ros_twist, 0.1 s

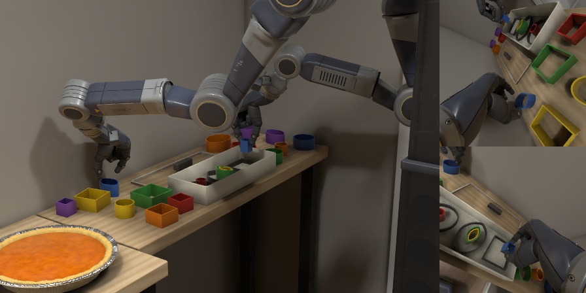R 418 -120 86, 0 0 -100, 100 0 0, 9, tips 16 29 124, 16 61 126, 7 45 62, -10 42 56, -22 41 51. L 593 189 57, 34 -5 -94, 14 99 0, 23, tips 15 -21 125, 15 -73 125, 7 -44 74, -10 -40 66, -21 -39 59. Base. Camera -519 1290 611, 56 -77 -31, -81 -58 -1

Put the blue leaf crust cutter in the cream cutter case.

right_twist: {linear: {x: 0.010, y: -0.012, z: -0.036}, angular: {x: -0.08, y: 0.02, z: 0.00}}
right_gripper: {position: 0.000}
right_thumb: {thumb_x: 0.000, thumb_y: 0.000, thumb_z: 0.000}
right_index: {index_x: 0.000, index_y: 0.000, index_z: 0.000}
right_middle: {middle_x: 0.000, middle_y: 0.000, middle_z: 0.000}
right_ring: {ring_x: 0.000, ring_y: 0.000, ring_z: 0.000}
right_little: {little_x: 0.000, little_y: 0.000, little_z: 0.000}
left_twist: {linear: {x: 0.001, y: 0.003, z: -0.008}, angular: {x: 0.00, y: 0.00, z: 0.00}}
left_gripper: {position: 0.028}
left_thumb: {thumb_x: 0.000, thumb_y: 0.046, thumb_z: 0.000}
left_index: {index_x: 0.001, index_y: -0.042, index_z: 0.000}
left_middle: {middle_x: 0.000, middle_y: 0.000, middle_z: 0.000}
left_ring: {ring_x: 0.000, ring_y: 0.000, ring_z: 0.000}
left_little: {little_x: 0.000, little_y: 0.000, little_z: 0.000}
cmd_vel: {linear: {x: 0.000, y: 0.000}, angular: {z: 0.00}}
